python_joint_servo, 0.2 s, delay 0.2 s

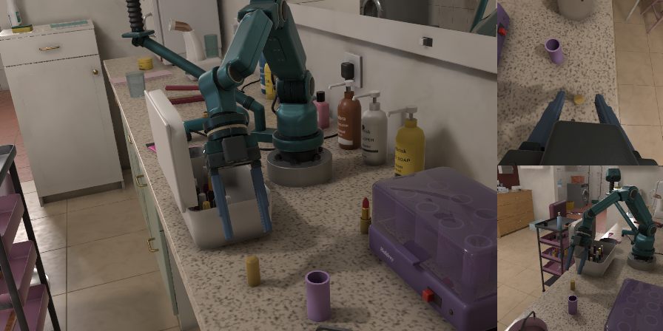R joints -7 34 84 29 39 -55, 412 87 96, 39 36 -85, 68 -74 0, 48. Camera 1022 440 484, -81 -45 -38, -46 89 -9
arm.servo_j([-0.122, 0.595, 1.463, 0.512, 0.675, -0.957])
arm.gripper.move(0.048)

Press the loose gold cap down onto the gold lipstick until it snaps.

arm.servo_j([-0.124, 0.755, 1.482, 0.656, 0.525, -1.129])
arm.gripper.move(0.038)
